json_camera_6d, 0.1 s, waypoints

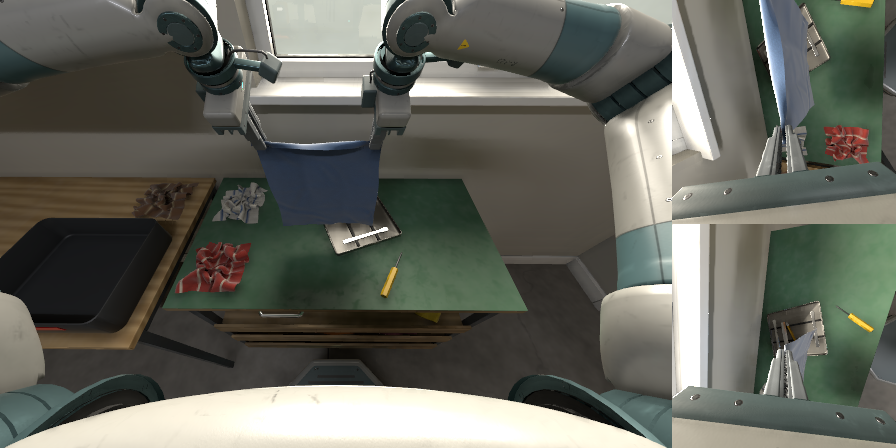R 88 -183 499, 0 22 98, -1 98 -22, 2. L -171 -185 500, 1 22 98, 0 98 -22, 8. Base. Head 0 52. Camera 689, 0 -61 -79
{"right": {"position": [0.088, -0.183, 0.499], "rotation": [1.000, 0.005, -0.004, -0.006, 0.976, -0.218], "gripper": 0.002}, "left": {"position": [-0.171, -0.185, 0.500], "rotation": [1.000, 0.003, -0.007, -0.005, 0.977, -0.215], "gripper": 0.008}, "base": [0.000, 0.000, 0.000], "head": [0.001, 0.908]}

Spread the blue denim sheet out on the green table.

{"right": {"position": [0.088, -0.183, 0.500], "rotation": [1.000, 0.005, -0.004, -0.006, 0.976, -0.216], "gripper": 0.000}, "left": {"position": [-0.171, -0.185, 0.501], "rotation": [1.000, 0.003, -0.007, -0.005, 0.977, -0.215], "gripper": 0.008}, "base": [0.000, 0.000, 0.000], "head": [0.004, 0.907]}
